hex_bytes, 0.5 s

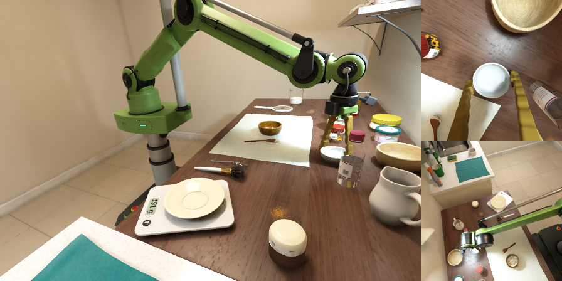R 361 332 570, 0 100 0, 21 0 -98, 87. Camera 357, -4 40 91, 100 10 0

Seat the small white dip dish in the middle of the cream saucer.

80680274B805805800341
